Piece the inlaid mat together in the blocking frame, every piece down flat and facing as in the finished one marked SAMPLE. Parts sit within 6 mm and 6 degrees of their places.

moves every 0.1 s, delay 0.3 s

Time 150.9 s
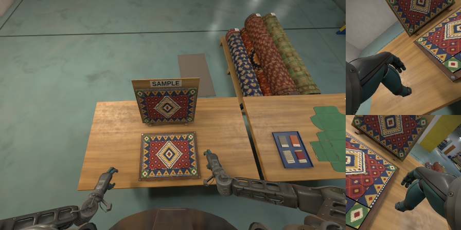C568 R557705249500600500497500600057t515511624i524582625m506583625r490540566e634604213 L408704222499600501503501400056t515489624i524418625m507418626r490460566e357582198 E500569

hold
hold
hold
hold
hold
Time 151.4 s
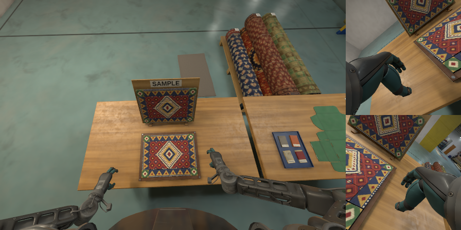C568 R559704250499600500497500600057t515511624i524582625m506583625r490540566e635602213 L408704222499600501503501400056t515489624i524418625m507418626r490460566e357582198 E500569

hold
hold
hold
hold
hold
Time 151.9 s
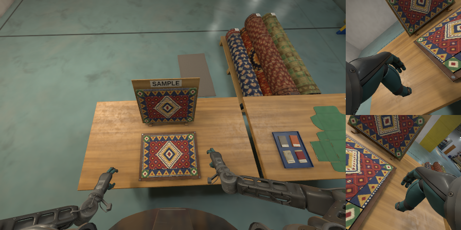C568 R559704249500600500497500600057t515511624i524582625m506583625r490540566e634602213 L408704222499600501503501400056t515489624i524418625m507418626r490460566e357582198 E500569

done
